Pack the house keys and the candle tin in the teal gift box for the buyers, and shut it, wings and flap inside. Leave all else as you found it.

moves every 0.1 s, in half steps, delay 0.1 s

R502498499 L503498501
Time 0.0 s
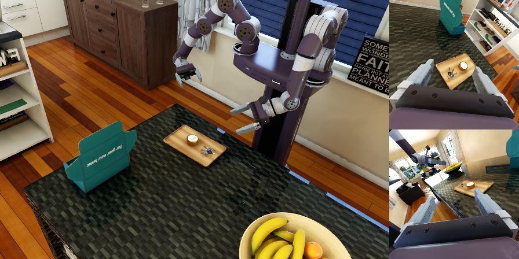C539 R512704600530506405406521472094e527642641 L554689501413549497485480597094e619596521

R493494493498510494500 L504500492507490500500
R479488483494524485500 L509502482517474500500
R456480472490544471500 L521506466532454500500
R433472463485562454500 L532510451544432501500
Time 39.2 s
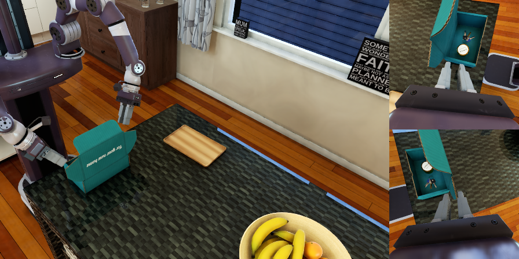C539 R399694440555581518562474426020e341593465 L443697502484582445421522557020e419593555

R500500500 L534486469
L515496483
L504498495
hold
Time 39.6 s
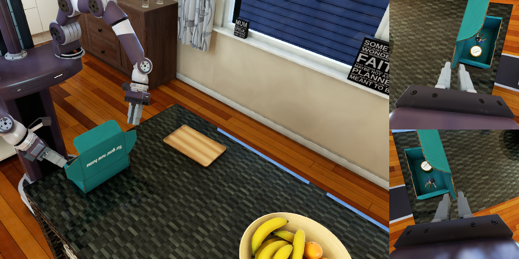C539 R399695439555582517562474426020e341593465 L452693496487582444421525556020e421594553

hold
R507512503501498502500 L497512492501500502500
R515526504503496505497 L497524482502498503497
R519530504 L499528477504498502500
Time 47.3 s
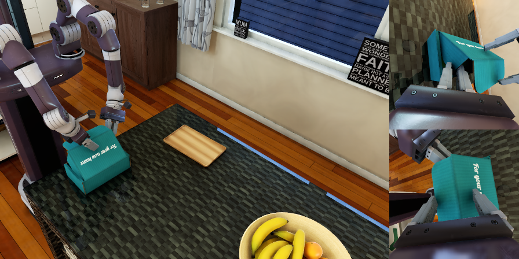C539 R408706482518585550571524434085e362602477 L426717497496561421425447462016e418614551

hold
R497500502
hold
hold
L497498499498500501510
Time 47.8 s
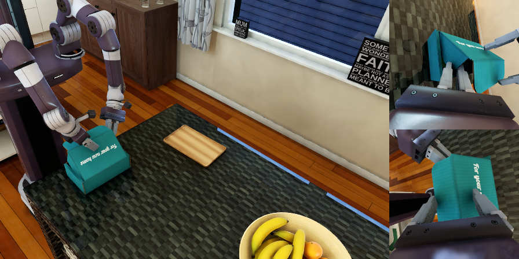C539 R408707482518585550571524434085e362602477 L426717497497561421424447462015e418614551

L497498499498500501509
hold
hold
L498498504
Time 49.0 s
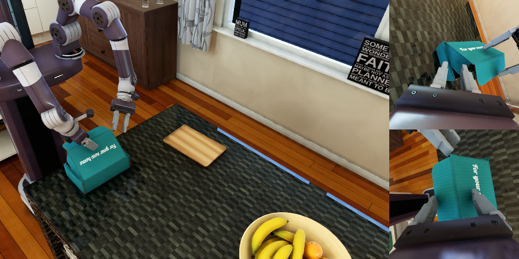C539 R408707482522585547572518433082e361601477 L437710502491566426411461477032e421607557

R499506498494500487500 L551498448508538470500
R497504499492502488500 L550498449508538470505
R497504499493502490500 L546504439508538470500
R497504499493500490496 L537512426508536470500
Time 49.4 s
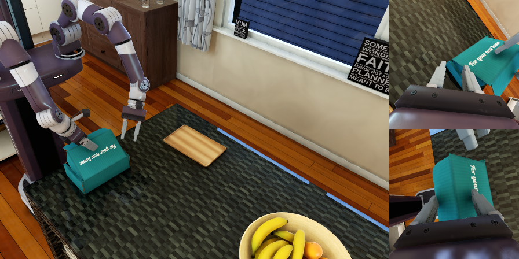C539 R408709481529585543572510432079e360600478 L447710491486573433402481501040e425610550

R499506498493500490500 L510526408507528475500
R499504498493500490497 L480538397505518482500
R497502499493500490500 L460542399502510492500
R497504499493500493497 L449542412
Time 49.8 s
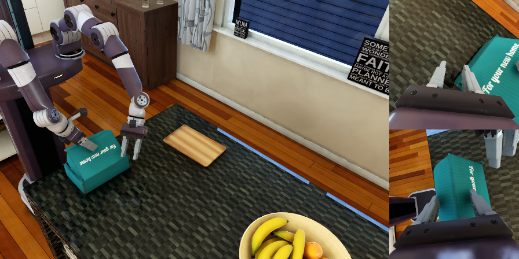C539 R408710481536585539573501431073e358600479 L450716471485580441403498522040e424619536

R499504498493500493500 L452536438
R499504498493500493497 L463528465
R502502499493502493500 L472524490499498498500
R503502501493502493494 L480522509
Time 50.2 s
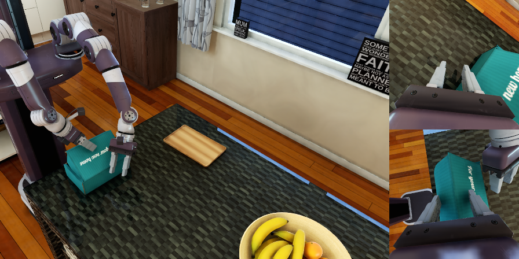C539 R408711481541584534572492431067e357600480 L441725456485580442403499524040e418629527

R503502501492500491500 L490510510
R503504498489498488488
R505504494488500482500
R507504493486500480490
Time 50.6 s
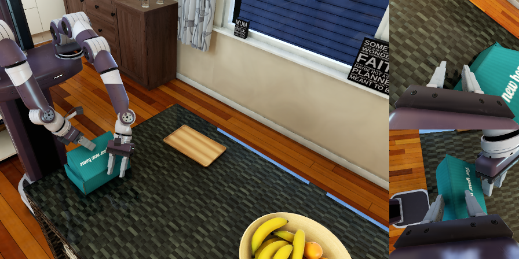C539 R409711480547583529572484432050e355601482 L439727457486580441403500523040e417630527

R507502493488500482500
R507502493490500485500
hold
R502500496498500497500
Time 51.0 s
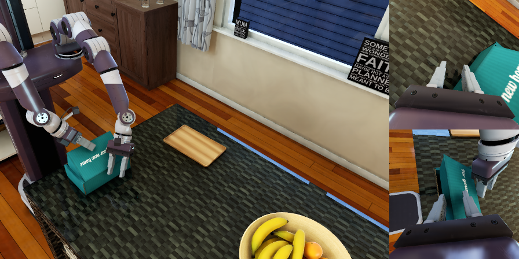C539 R410712479557579523569469434041e351604484 L439727457486580441403500523039e417630527

hold
hold
R501506502493500493500
R499512503488498486500
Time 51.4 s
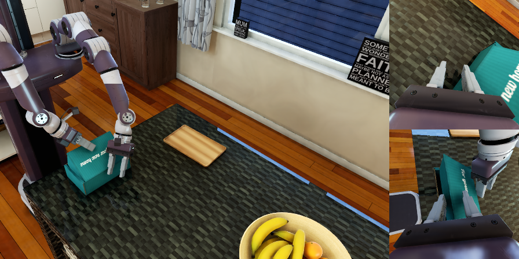C539 R410712479559578522568467435041e351604483 L439727457486580441403500523040e417630527

R498516504488498486500
R496518505492500491500
R494520509501500502500
R492520510510500510510
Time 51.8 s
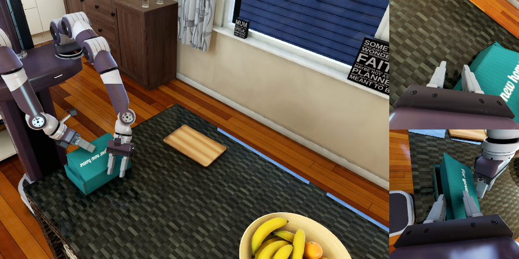C539 R409716480564575517566458438041e348609486 L439727457486580441403500523039e417630527

R489522512519500521500
R489520512525500526503
R489522512524500525500
R491524508520500522500
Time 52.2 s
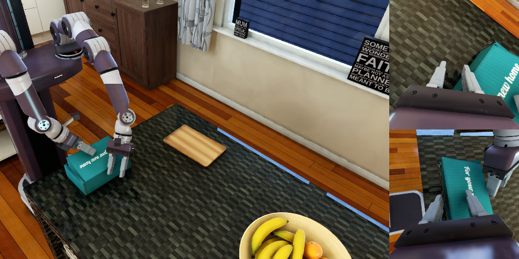C539 R407720482553580528571477433055e353610482 L439727457486580441403500523040e417630527

R493524507517500517500
R495522506514500513500
R496512505507500507500
R497504502502500503500
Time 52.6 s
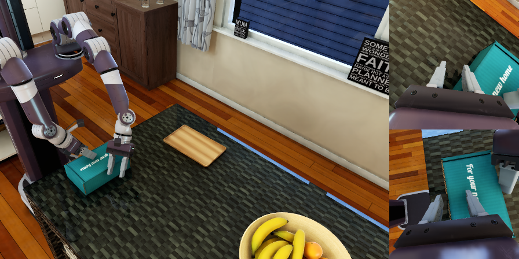C539 R407725483544582538572493431055e358613477 L439727458486580441403500523040e417630527

hold
hold
hold
R492482503 L506482501
R485464503501502502504 L513462505500500500503
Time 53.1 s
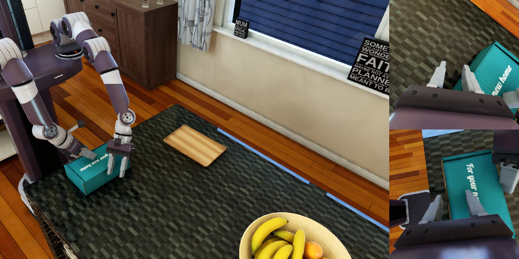C539 R406725483543582538572493431055e359613477 L439727458486580441403500523040e417630527

R471450500503514501500 L519444521498498501500
R456446496502528499503 L524436542497494499507
R449456489503540498500 L523438576499490498500
R444468485506546498503 L518444604500486500508
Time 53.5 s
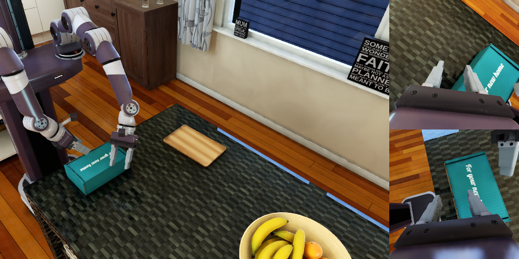C539 R401716482547581533564494424062e352603479 L443717462487579440402500521050e418620531

R444474485507546500500 L515448616498484501500
R444474485504546499503 L505452620498484501506
R443474484504548499500 L481462620501486502500
R443474484504546499500 L455474614501486502505
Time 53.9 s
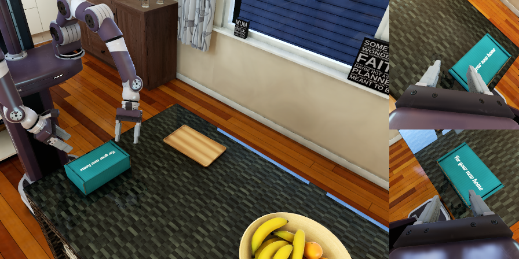C539 R388709479558580518533497406068e340596483 L447705487495578438400500509064e418604547

R454480486504538499500 L438486596500488500500
R467486491504528499500 L430496578501490502500
R484492494 L443500554501494502500
R496496498500504500503 L461502534503496501500
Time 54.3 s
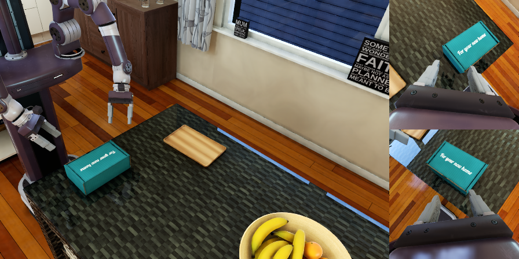C539 R378704476561579503505500400068e331591487 L435702509501578437400500499069e409594560

L479502519
hold
hold
hold
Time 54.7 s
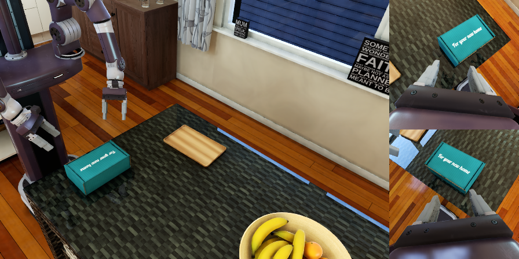C539 R378704476561579502503501400071e331591487 L430702513502579438400500497069e405593563

hold
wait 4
L499498503
hold
hold
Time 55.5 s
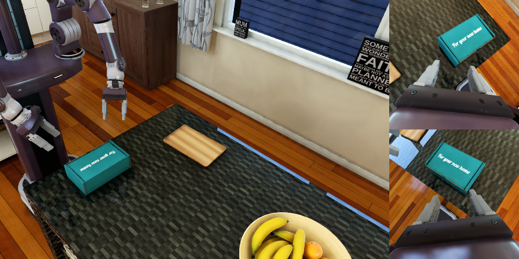C539 R378704476561579502503501400071e331591487 L430702513502579439400500498069e406593563

hold
hold
hold
hold
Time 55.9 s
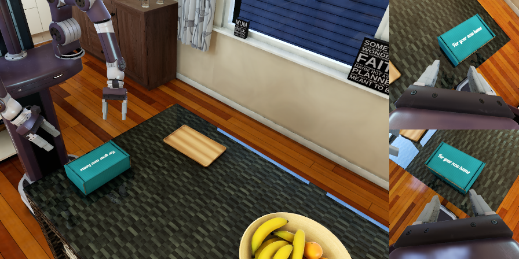C539 R378704476561579502503501400071e331591487 L430702513502579438400500498069e406593563

hold
hold
hold
hold
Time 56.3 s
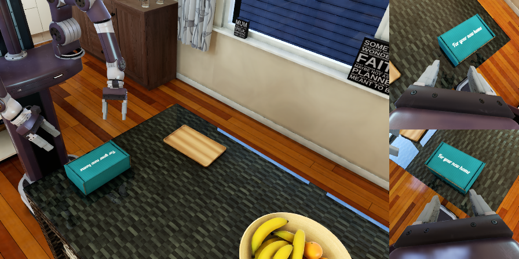C539 R378704476561579502503501400071e331591487 L430702513502579439400500498069e406593563

done
